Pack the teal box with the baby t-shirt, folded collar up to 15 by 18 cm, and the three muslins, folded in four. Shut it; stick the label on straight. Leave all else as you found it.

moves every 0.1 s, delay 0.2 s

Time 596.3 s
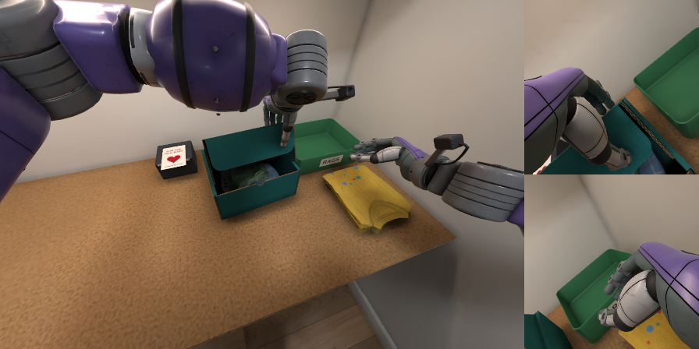C546 R561571339431550553561500579021t515529624i521565625m504565625r487566622e626535237 L512564351498599516516517403063t515492625i521413625m504415625r487418622e444510300 E500546

L501513495506500501500
L501512496506500501500t501496500i500503500m500501500
L501511497505500501500t501497500i500502500
L501510497505500501500t501498500
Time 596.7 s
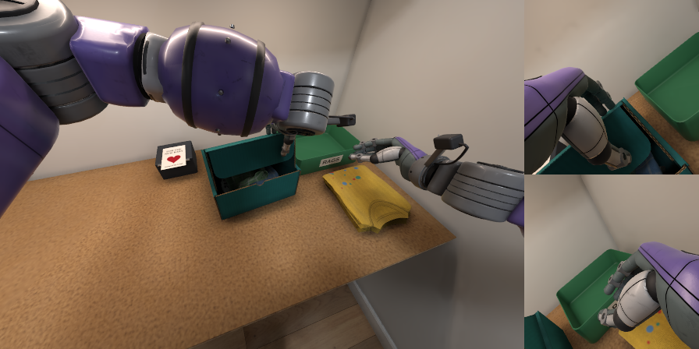C546 R561571339431550553561500579021t515529624i521565625m504565625r487566622e626535237 L513568349496596527516527405060t515491625i521415625m504416625r487420622e446512300 E500546

Lt500498500i500501500m500499500
L500504500t500499500
hold
Li499500500
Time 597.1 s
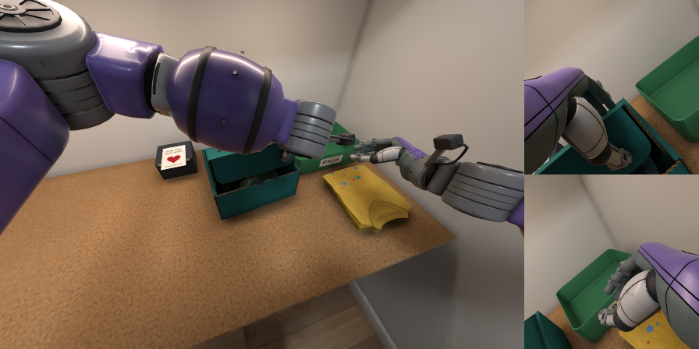C546 R561571339431550553561500579021t515529624i521565625m504565625r487566622e626535237 L513571348495594534515534407061t515492625i521415625m504416625r487420622e447513301 E500546

hold
L500503500501500500500
L500507498503500501500t500499500i500501500
L500510497505499501500
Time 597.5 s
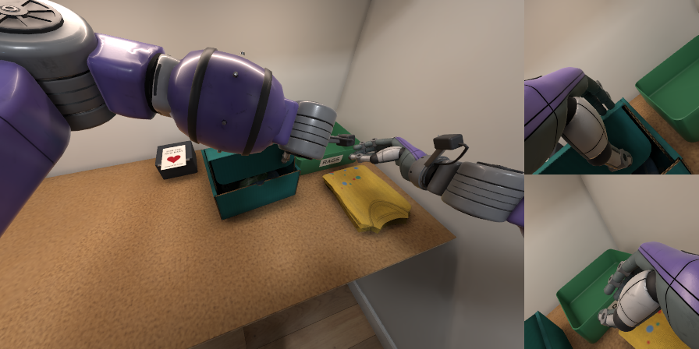C546 R561571339431550553561500579021t515529624i521565625m504565625r487566622e626535237 L513572347495594534515534407063t515493625i520414625m504415625r487420622e447514301 E500546

L501510497506499501500
L501510497506500501500
L500510497505500501500e507504501
L500508497504500501500e507503501
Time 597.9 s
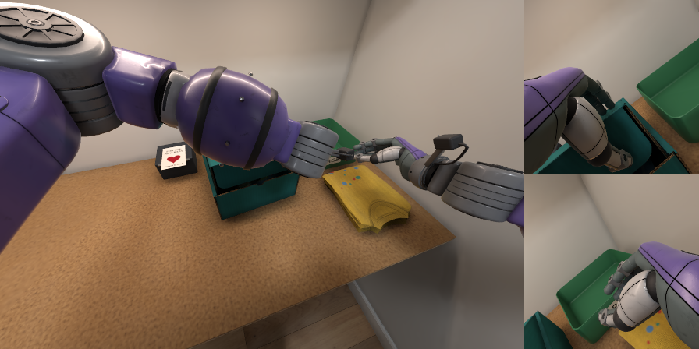C546 R561571339431550553561500579021t515529624i521565625m504565625r487566622e626535237 L514575346493591541515541410064t515494624i521414625m504415625r487420622e449516301 E500546

Le504502500
hold
L500501501500500500500
hold
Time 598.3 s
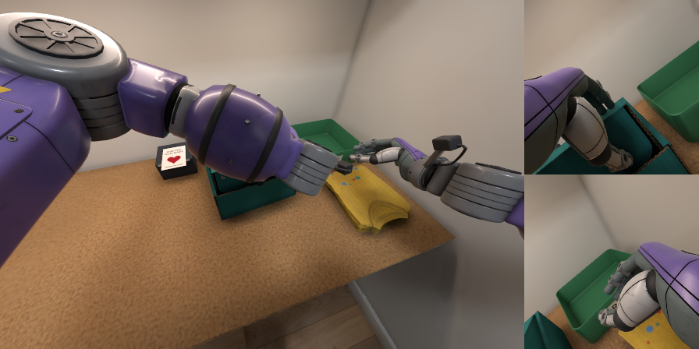C546 R561571339431550553561500579021t515529624i521565625m504565625r487566622e626535237 L514578345492589545515546412065t515494625i521414625m504415625r487420622e451517302 E500546

L500501500499500500500t500499500i500501500
L500501499497500500500i501500500
L500500498495500499500t500501500i500499500m500499500r500499500
L501499497492499498500t500501500i500498500m500498500r500498500
L501498497490498498500i499500500m500499500r500499500
